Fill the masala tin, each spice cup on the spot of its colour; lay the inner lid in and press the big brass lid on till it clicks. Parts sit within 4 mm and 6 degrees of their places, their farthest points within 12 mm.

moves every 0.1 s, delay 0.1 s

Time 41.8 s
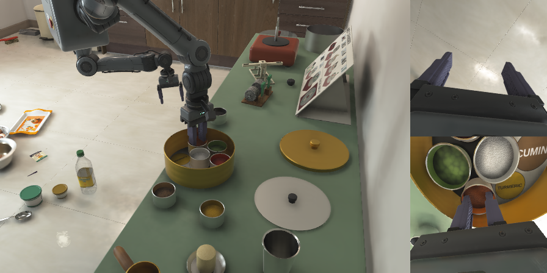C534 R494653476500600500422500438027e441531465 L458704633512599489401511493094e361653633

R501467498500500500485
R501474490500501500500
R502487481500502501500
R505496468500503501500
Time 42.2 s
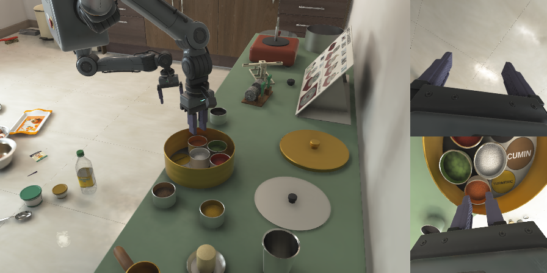C534 R495643472500600500421500439025e437525467 L458704633512599489401511493094e361653633

R507500456500504500500
R507501450500505500500
R507501448499506500500
R508501448499506499500
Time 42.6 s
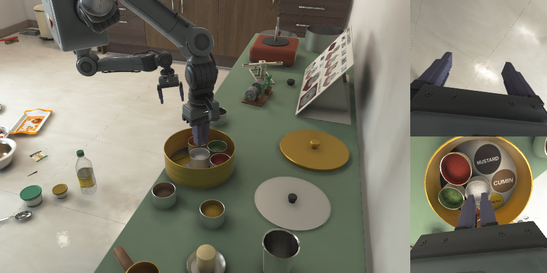C534 R499643448499600500416500446012e439527466 L458704633512599489401511493094e361653633

R508501448500505499500
R508501448500505500500
R508500448499506500500
R508500448499506500500
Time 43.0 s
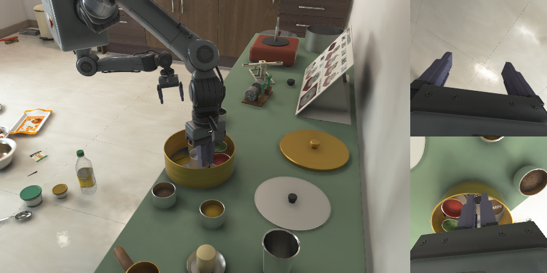C534 R502643428500600501412500452012e445534465 L458704633512599489401511493094e361653633

R508501450499505500500
R507505453499505500500
R507509459499504500500
R505512472500503500500
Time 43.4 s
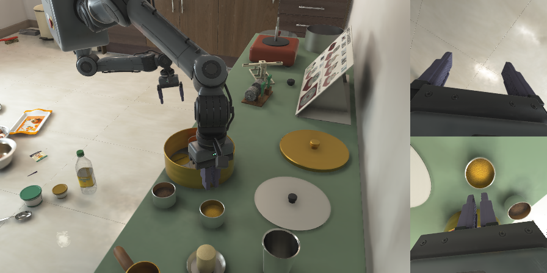C534 R505645407499600500409499459012e455548464 L458704633512599489401511493094e361653633

R502512486
R501507495
R500502498499500499500
hold
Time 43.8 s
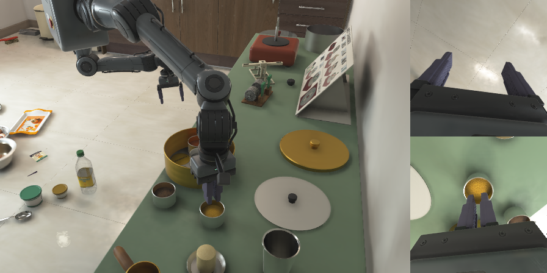C534 R505648403500600500408500460012e458554464 L458704633512599489401511493094e361653633

R501500500
hold
R500503500
R500507499
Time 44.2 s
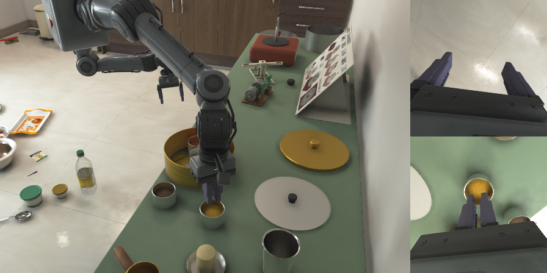C534 R505649403500600500408500460012e457554464 L458704633512599489401511493094e361653633

R500513499
R500518500
R500517500
R500513500499500500521
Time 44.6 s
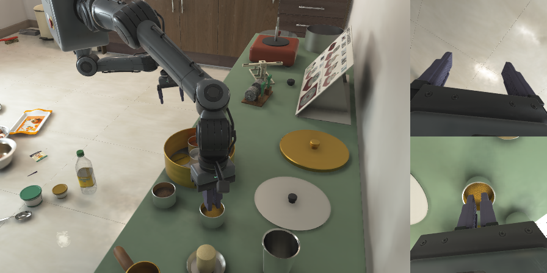C534 R505655403500600500408500460012e458559464 L458704633512599489401511493094e361653633

R500508500
R500504500
hold
hold
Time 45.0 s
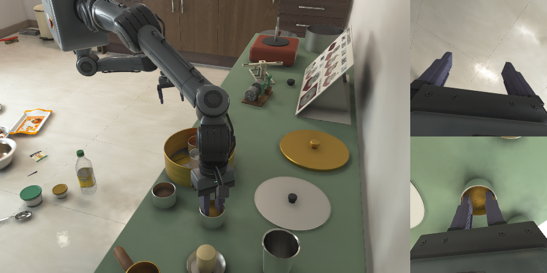C534 R505658403500600499408500460030e458560464 L458704633512599489401511493094e361653633

R500500500
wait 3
R500494500
R500486500
R500470500
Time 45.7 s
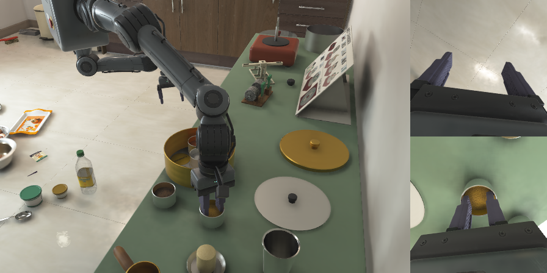C534 R505656403500600499408500460030e458558464 L458704633512599489401511493094e361653633

R500457502
R497455510501499500500
R492464521501497500500
R486479535500496500500
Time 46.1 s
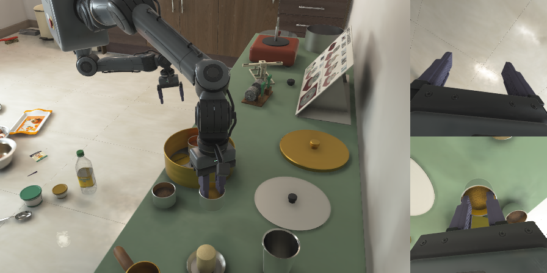C534 R504637408500600500409500458030e453542465 L458704633512599489401511493094e361653633

R481492547500495501500
R479499552501494501500
R479500552501494500500
R480500552500493500500
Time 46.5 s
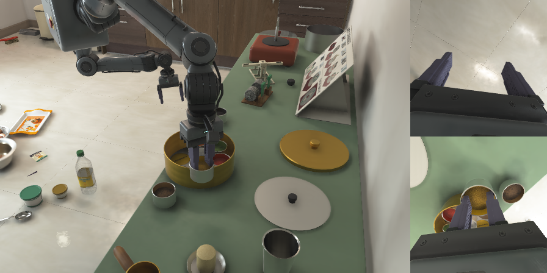C534 R496635426500600500413500451030e437527466 L458704633512599489401511493094e361653633

R480500552500493500500
R480501553501494500500
R480501552501494501500
R481500549501494501500
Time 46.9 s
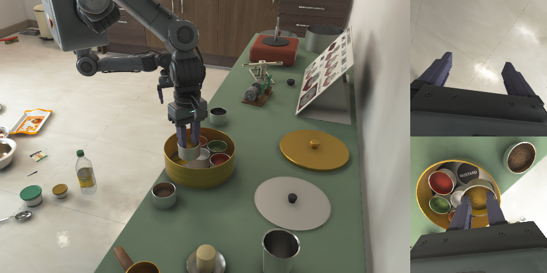C534 R487635449500600499418500443030e427520468 L458704633512599489401511493094e361653633

R484500543501495500500
R489503529501497500500
R494506515501498500500
R498505506
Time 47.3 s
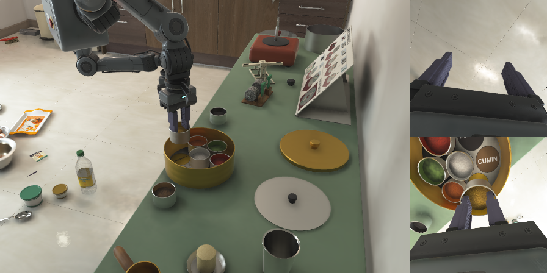C534 R481637466500600500422500438030e423518469 L458704633512599489401511493094e361653633

hold
hold
hold
R500504499
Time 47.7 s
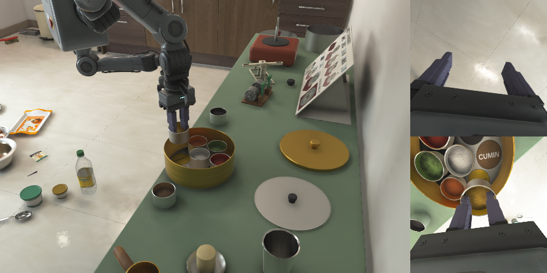C534 R480637466500600500422500437030e423518469 L458704633512599489401511493094e361653633

R500510499
R500520500
R500529500
R500532500
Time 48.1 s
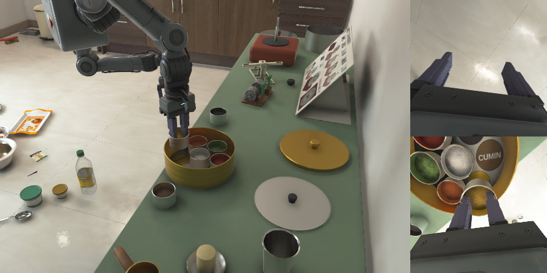C534 R481646466500600500422500437030e427522466 L458704633512599489401511493094e361653633

R500530500
R500522500499500500500
R500512499499500500497
R500506499
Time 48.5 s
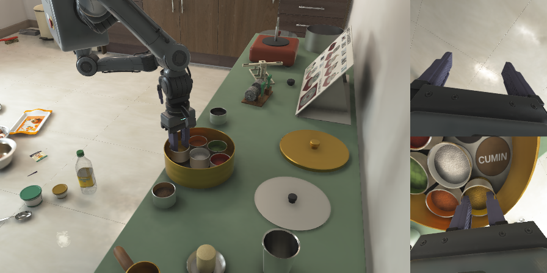C534 R481656466500600500422500437030e432528463 L458704633512599489401511493094e361653633

R500503500
hold
hold
R500500500
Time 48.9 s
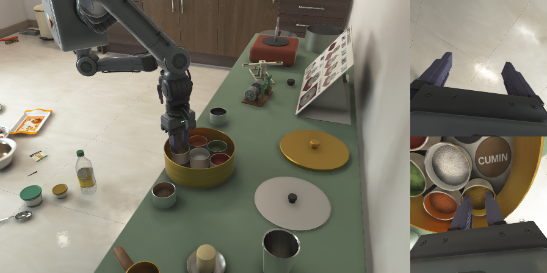C534 R481657466500600500422500437027e432529463 L458704633512599489401511493094e361653633

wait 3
R500494500
R500486500
R500475500
R500467499500500500485
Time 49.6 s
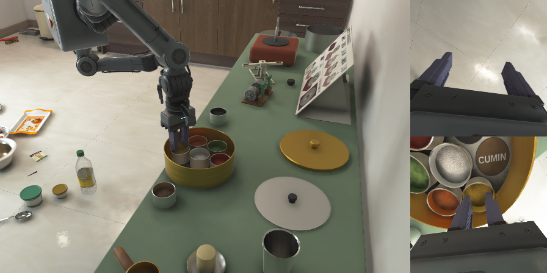C534 R481650466500600500422500437027e429525465 L458704633512599489401511493094e361653633

R499473492500501500500
R497486484500502500500
R495495472500503500500
R494499460500504500500
